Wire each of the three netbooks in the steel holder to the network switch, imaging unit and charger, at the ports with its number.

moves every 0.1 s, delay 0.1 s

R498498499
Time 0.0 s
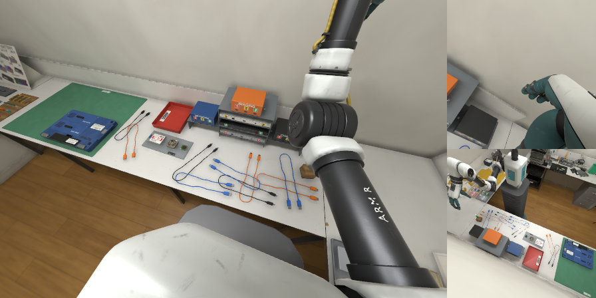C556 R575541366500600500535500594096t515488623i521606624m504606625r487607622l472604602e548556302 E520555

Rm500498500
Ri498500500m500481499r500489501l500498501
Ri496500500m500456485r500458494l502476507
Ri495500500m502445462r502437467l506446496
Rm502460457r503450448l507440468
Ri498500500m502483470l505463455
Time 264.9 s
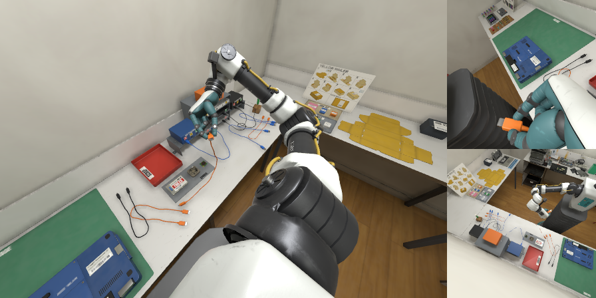C548 R488577334531554421405525480007t515528624i518554626m506545563r490543556l478542551e559575338 E450548

hold
Rl501500500
hold
hold
R499499498
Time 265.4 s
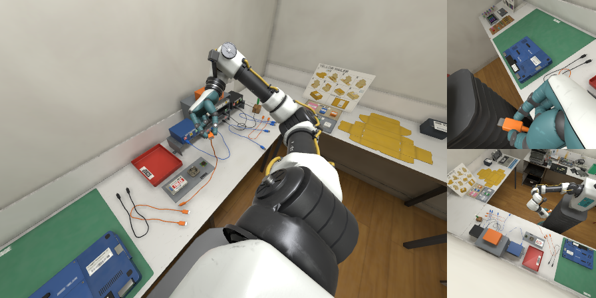C548 R488577334531553421405525480007t515528624i517555625m506545563r490543556l478542550e559575338 E450548

hold
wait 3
B500497500
B500492500
R500498499 B500486500
B500480500
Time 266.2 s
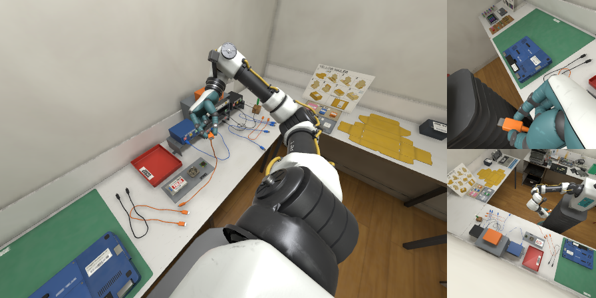C548 R489577334531554421405526480007t515528624i517555625m506545563r490543556l478542550e560575338 E450548

B500474500
B500468501
B501464501
B501460500
B501456500
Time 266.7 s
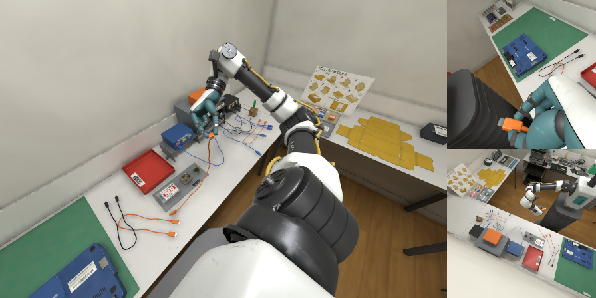C548 R489577334531553421405525480007t515528624i517555625m506545563r490543556l478542550e558574337 E450548

B500453500
B500451501
B500450501
B501449501
B501448500
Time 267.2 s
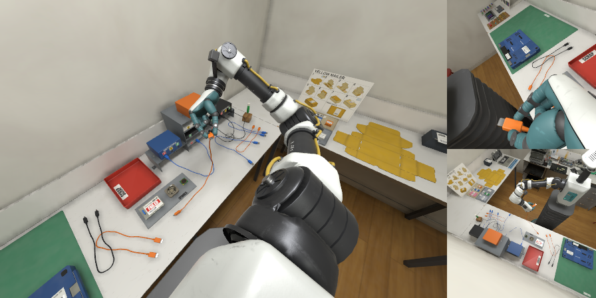C548 R488577334531553421405525480007t515528624i517555625m506545563r490543556l478542550e559574338 E450548

R499499499 B501449500
B500451500
B500453501
B500456501
B501460501
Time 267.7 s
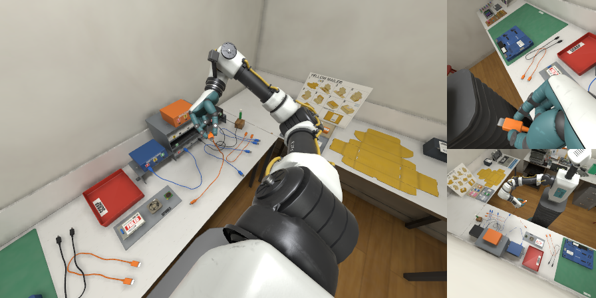C548 R488577333531553421405525480007t515528624i517555625m506545563r490543556l478542550e558574336 E450548

B501464500
B500468500
B500473500
B500479500
B500485500
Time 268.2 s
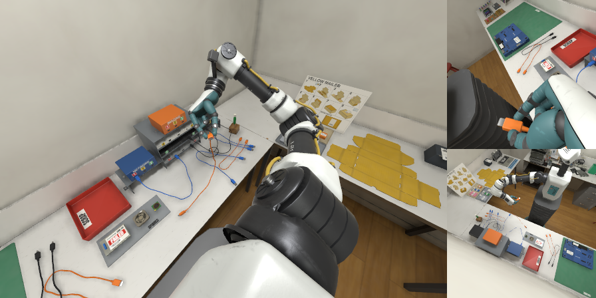C549 R488577333531553421405525480007t515528624i517555625m506545563r490543556l478542550e558574336 E450548

B500491500
hold
hold
hold
hold
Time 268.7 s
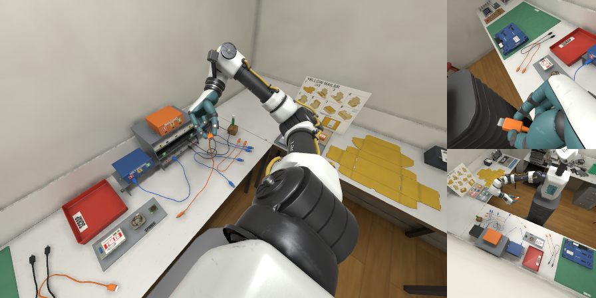C548 R488577333531554421405525480007t515528624i517555625m506545563r490543556l478542550e559574338 E450548

hold
hold
hold
hold
hold
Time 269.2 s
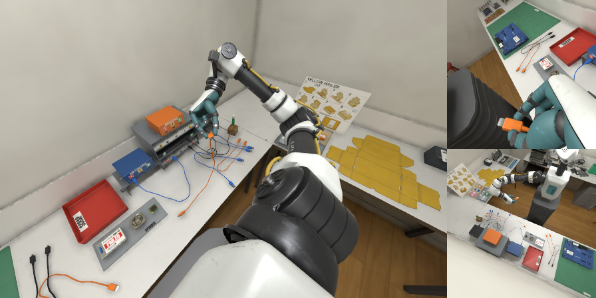C548 R489577334531553421405525480007t515528624i517555625m506545563r490543556l478542550e559574338 E450548

hold
hold
hold
hold
R497505499501502498500
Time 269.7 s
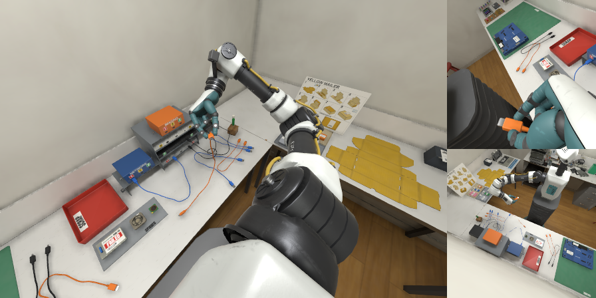C548 R488577334531553421405525480007t515528624i517555625m506545563r490543556l478542550e559574338 E450548

R494512500502505496500
R491522501503509494500
R489528503505512492500
R489532503505513491500t503510498i502489496
R489532503506514492500t503513498i502486495
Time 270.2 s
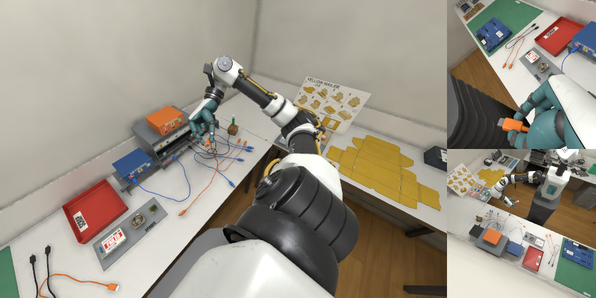C548 R484589335524555420407537497007t515528624i517555625m506545563r490543556l478542550e561577336 E450548

R489531504506514493500t503515496i502484493
R489530505506515493500t502518495i502483492
R489528505506515494500t502521494i504481491
R490528505506515494500t502523493i504479491
R490526507506515495500t502524492i504479490
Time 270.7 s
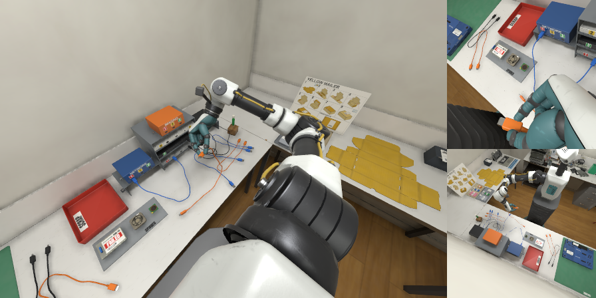C548 R479604338512560421414546521007t516527625i516554625m506545563r490543556l478542550e564579334 E450548

R489526508506516496500t502517495i503484493
R489525508506516497500t502519495i503482492
R489525508506516497500t502521494i503480491
R490524510506516498500t503523492i503477489
R489524511506516499500
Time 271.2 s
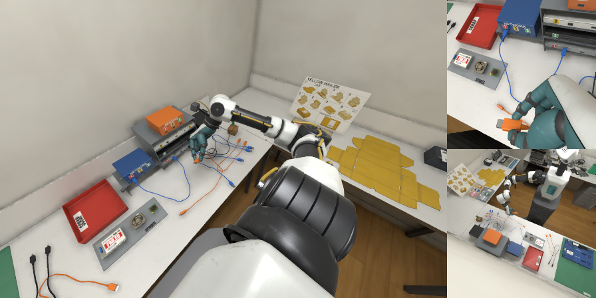C548 R473618343494567426427548549006t514528625i520554626m506545563r490543556l478542550e566584330 E450548

R489524512506516499500t505516496i501484493
R489524512506516500500t504514496i501486494
R490523512507516500500t504516496i501484493
R490522512507516500500t503519494i501481491
R490521513506516500500t503521494i504480491
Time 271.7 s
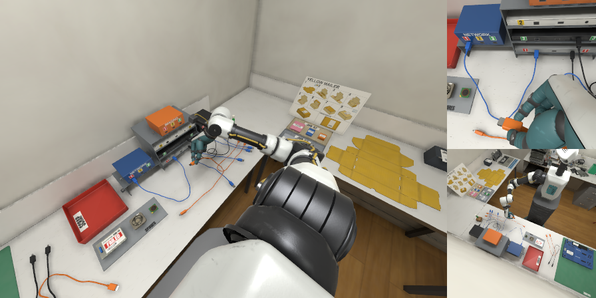C548 R467632350473575439446541574007t517528625i517554625m506545563r490543556l478542550e563600321 E450548

R491521513505517501500t502519494i503482492
R491520513505517501500t502517495i502484493
R491519514506516501500t502519494i503482492
R491517515506516501500t502517495i502484493
R491517515505516501500t503519495i498481491
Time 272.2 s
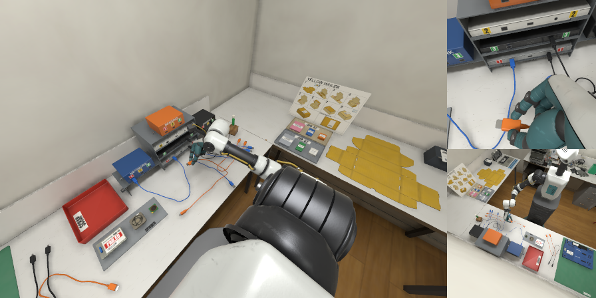C548 R463642358458578454467534588006t515529624i524553625m506545563r490543556l478542550e557613312 E450548

R491517515505517501500t506520494i497479489
R491517515505517501500t506523493i500477488
R491517515506516501500i503478489
R491517515506516500500t503524492i504479490
R491517515506517500500
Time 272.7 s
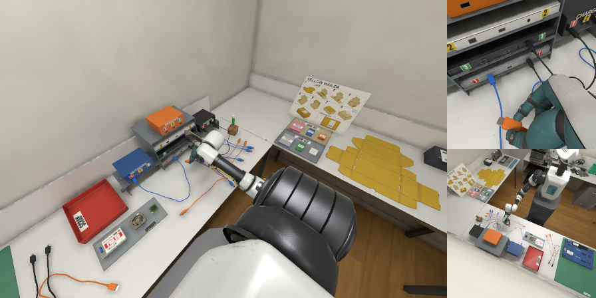C548 R459651367446581475493525596007t517528625i517553625m506545563r490543556l478542550e544625300 E450548

R490516515505517500500
R490515515505516500500
R490515516505516499500
R490515515505517499500
R489514515505517499500
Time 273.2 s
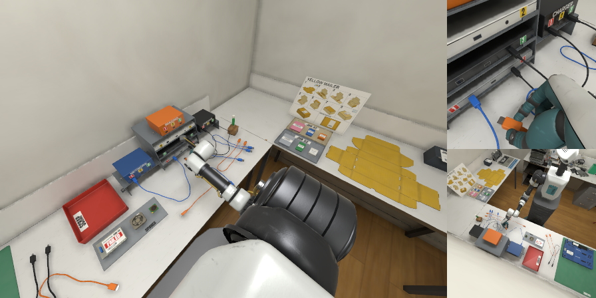C548 R454660376443582498521517596007t518528625i516554625m506545563r490543556l478542550e529631292 E450548

R489513515506516499500t501524492
R489512516506517499500t501522493i504481491
R489512516505517499500t501524492i504479490
R488511517505517500500t501520494i504482492
R488511517505516500500t500513497i502488496r500501500
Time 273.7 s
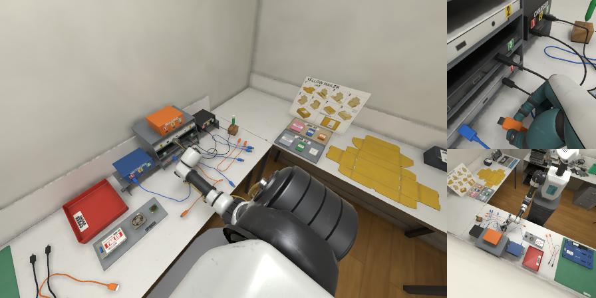C548 R449667386447582521549509587007t517528625i516554625m506545563r490543556l478542550e513631290 E450548

R489511517505516500500t500511497i502490496
R491509514504513500500
R493506511504511500500
R496503507503508500500
R497501504502505500500
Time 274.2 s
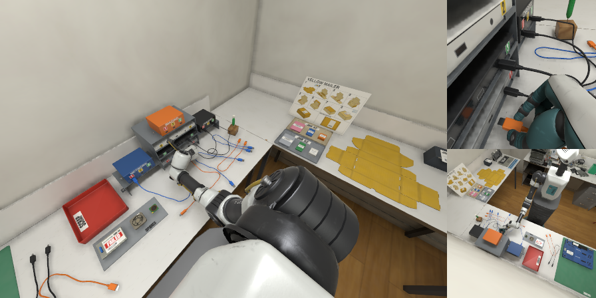C548 R444673394454580539568503574007t516528624i517554625m506545563r490543556l478542550e500626294 E450548

R499500501
hold
hold
hold
hold
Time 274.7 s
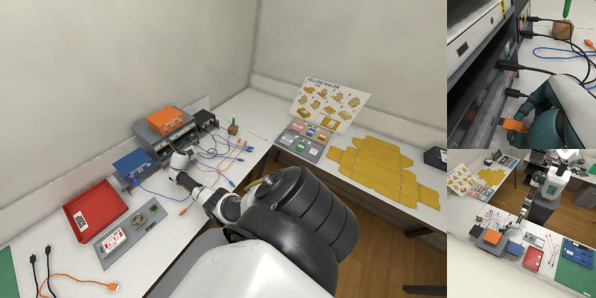C548 R444673395455579541570502572007t516528624i517554625m506545563r490543556l478542550e498624296 E450548

R501498499
hold
R502498499
R501498499
hold
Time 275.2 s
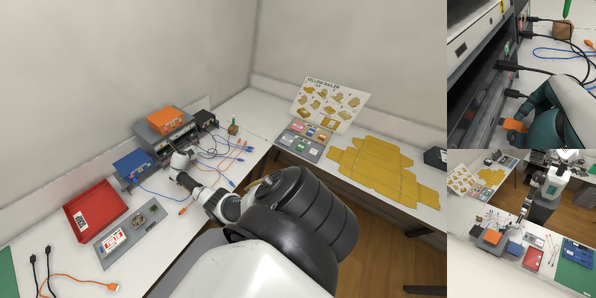C548 R444673395455579541570502572007t516528624i517554625m506545563r490543556l478542550e498624296 E450548

hold
hold
hold
hold
hold
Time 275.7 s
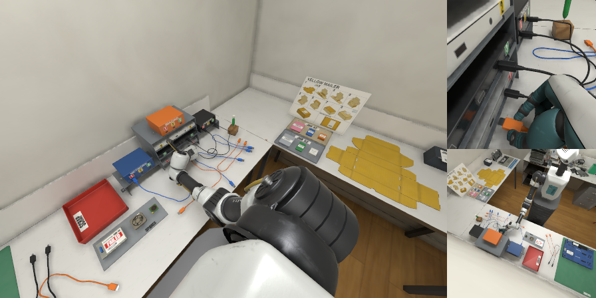C548 R444673395455579541570502572007t516528624i517554625m506545563r490543556l478542550e498624296 E450548

hold
R498497499499498498500
R496497500498495496500
R495497502
R495498503500498498500t500511497
R496498502
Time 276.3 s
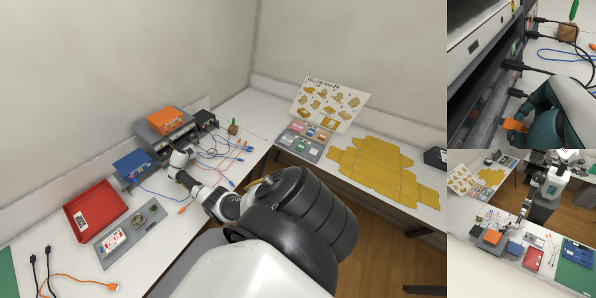C548 R442673396457582538566501575007t516527624i517554625m506545563r490543556l478542550e496623297 E450548

R497498501
R497497501500501500500
R497497501
R498498500500501500500
Rt502513497i502487495
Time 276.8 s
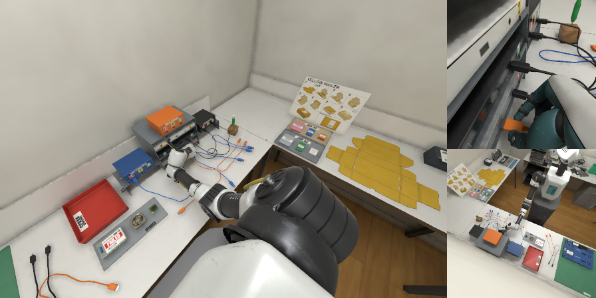C548 R441673397457582538567500574007t514528624i517555625m506545563r490543556l478542550e495622298 E450548

Rt503515496i503484494
Rt503518496i503482493
R499498499500500501500t503521494i503479491
R498499499497501503500t504522493i503477488
R498500500495502505500
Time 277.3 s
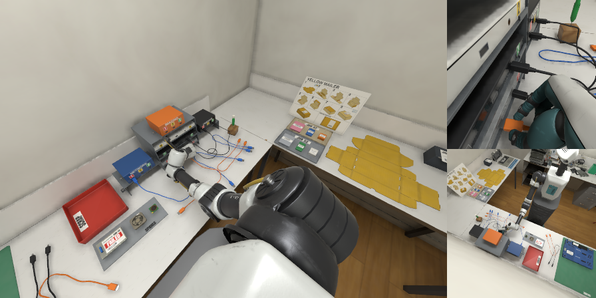C548 R441673397457582538567501574006t514529624i517555626m506545563r490543556l478542550e494622299 E450548

R498499500496502504500i504478490
R497498499499501502500i504478490
R496496498505500497500
R495496497508500493500
R496497498505500496500
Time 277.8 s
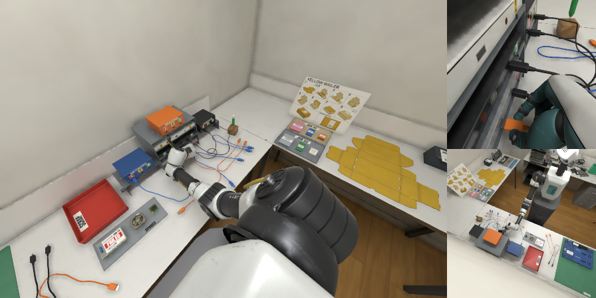C548 R441673397457582538569502572006t513529624i517555626m506545563r490543556l478542550e494621299 E450548

R497498500500499501500
hold
hold
R497498500t506521493
hold
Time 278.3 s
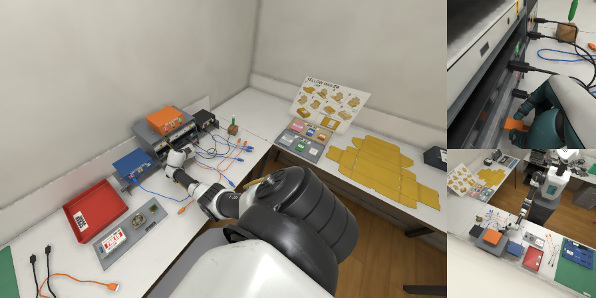C548 R441673397458582539569501573006t514530624i517555626m506545563r490543556l478542550e493621299 E450548

R498498500
R501498499500498500500
R504498497500497500500
R505498495500497500500
R505498495t503515496i503482492
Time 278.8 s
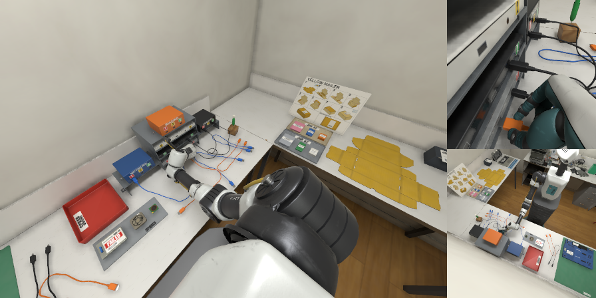C548 R442673397457582538567501574006t516529624i517555626m506545563r490543556l478542550e495622298 E450548

R504498496t501509498i501488495
Rt502509498i498487495
Rt504510498
Ri499489496
hold
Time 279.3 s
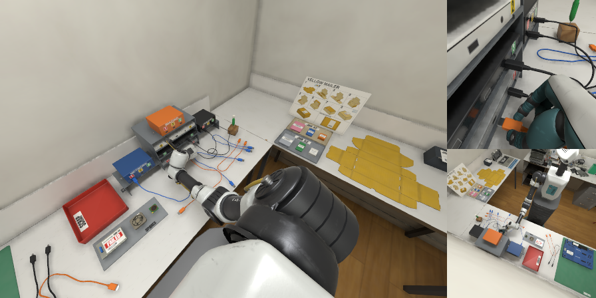C548 R443673396457582537566501575008t517527625i517554625m506545563r490543556l478542550e497624297 E450548

hold
hold
R499499500502497499500
R499501501503494498500t500512497i502490496
R499501501
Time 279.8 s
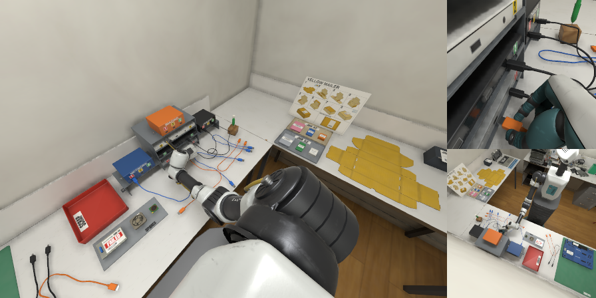C548 R443673396456582537564499577008t518527625i516554625m506545563r490543556l478542550e497624297 E450548

R499499501
R497498501
R497498501
R497496501
R498496501500501500500
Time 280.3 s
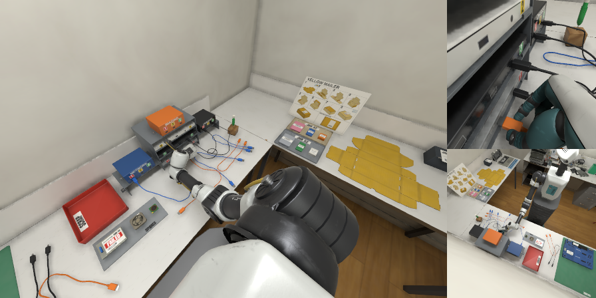C548 R442674397456582537562498578007t517527625i517555625m506545563r490543556l478542550e497623298 E450548

R498496500t501512497i502488495
Rt501514496i502486494
Rt502517495i503483493
Rt502519494i503482492
R498498499501501500500t503525491i504476488l500500501
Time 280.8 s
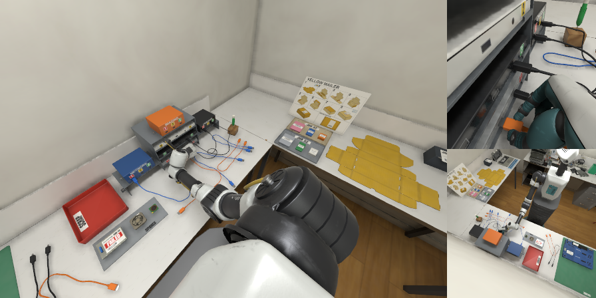C548 R441673398457582537563498578007t516528625i518555625m506545563r490543556l478542550e496623298 E450548

R496498498502508501500t504536484i503464477m500500501r500500501
R492498497502514503500t506539482i503461474
R491499496503515503500t508539481
R492499497503512502500t510539481m500500499r500500499
R493498499502507502500t512538482i509461475
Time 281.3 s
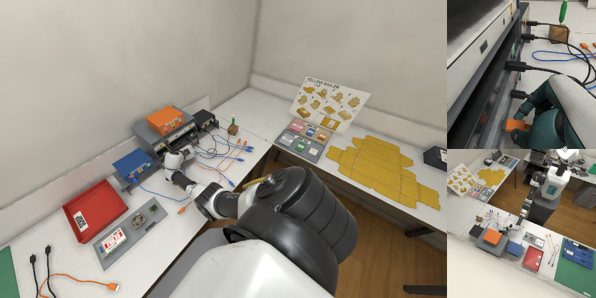C548 R440673397462580547575497566004t511531623i517555625m506545564r490543557l478542551e491620299 E450548

hold
hold
hold
R495499500
R494499500501502501500t512540479i511457470
R492499501502504502500t512541479i511456469
